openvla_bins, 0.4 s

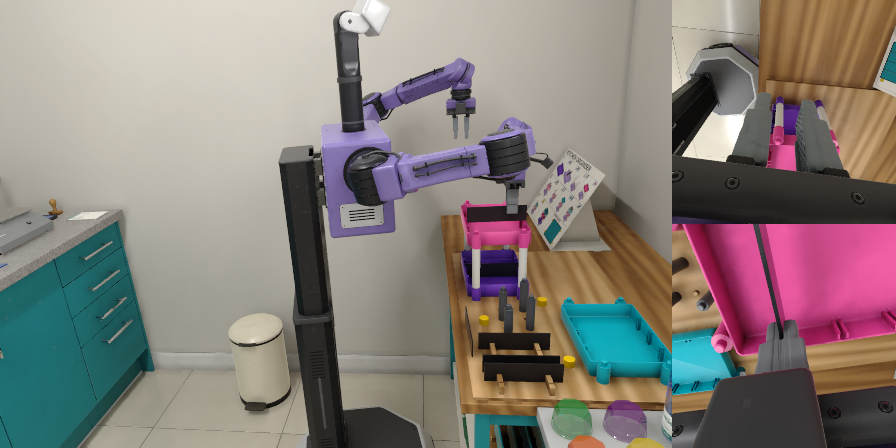R 494 -43 1413, 9 94 33, 15 -34 93, 2. L 432 -307 1735, 9 94 33, 97 0 -26, 25. Base. Camera 1550, -9 -94 -33

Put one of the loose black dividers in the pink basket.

130 144 134 128 128 128 0 128 128 128 128 128 128 67 128 128 128
